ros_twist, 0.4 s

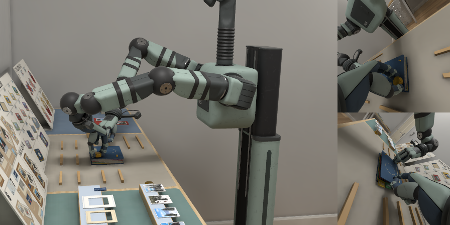R 498 30 15, 12 20 -97, 49 84 23, 0, tips 28 66 79, 24 92 102, 5 34 54, -8 31 49. L 547 196 36, 1 -1 -100, 80 60 0, 17, tips 12 -24 104, 20 -54 106, 5 -54 105, -9 -36 47. Base. Camera 655 1667 469, -22 -96 -19, -97 22 3

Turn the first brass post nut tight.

right_twist: {linear: {x: -0.001, y: 0.000, z: 0.000}, angular: {x: 0.00, y: 0.00, z: 0.00}}
right_gripper: {position: 0.000}
right_thumb: {thumb_x: 0.000, thumb_y: 0.000, thumb_z: 0.000}
right_index: {index_x: -0.002, index_y: 0.000, index_z: -0.003}
right_middle: {middle_x: 0.000, middle_y: 0.000, middle_z: 0.000}
right_ring: {ring_x: 0.000, ring_y: 0.000, ring_z: 0.000}
left_twist: {linear: {x: -0.001, y: 0.002, z: 0.002}, angular: {x: 0.00, y: 0.02, z: -0.33}}
left_gripper: {position: 0.019}
left_thumb: {thumb_x: 0.000, thumb_y: 0.036, thumb_z: 0.011}
left_index: {index_x: 0.005, index_y: -0.029, index_z: 0.009}
left_middle: {middle_x: 0.003, middle_y: -0.022, middle_z: 0.009}
left_ring: {ring_x: 0.000, ring_y: 0.000, ring_z: 0.000}
cmd_vel: {linear: {x: 0.000, y: 0.000}, angular: {z: 0.000}}
